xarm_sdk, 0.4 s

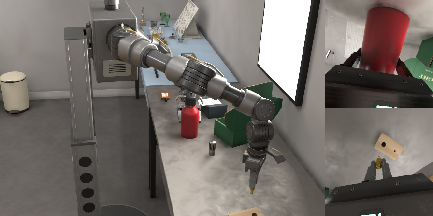R 465 -672 153, 0 -1 -100, -62 -79 1, 17. L 405 -47 88, -19 -95 -26, 98 -20 0, 85. Base. Camera -110 -1783 1026, 19 88 -43, 98 -21 1
right.set_servo_cartesian([465.1, -672.1, 152.9, 179.7, -0.2, -38.1])
right.set_gripper_position(129)
left.set_servo_cartesian([404.9, -46.8, 87.5, 179.9, 74.9, 78.6])
left.set_gripper_position(660)
base.move(0.0, 0.0, 0.0)

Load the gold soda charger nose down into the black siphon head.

right.set_servo_cartesian([455.7, -557.1, 203.8, 179.8, 0.2, -26.8])
right.set_gripper_position(0)
left.set_servo_cartesian([406.0, -46.8, 86.4, 179.9, 74.8, 78.8])
left.set_gripper_position(549)
base.move(-0.1, 0.0, 0.0)
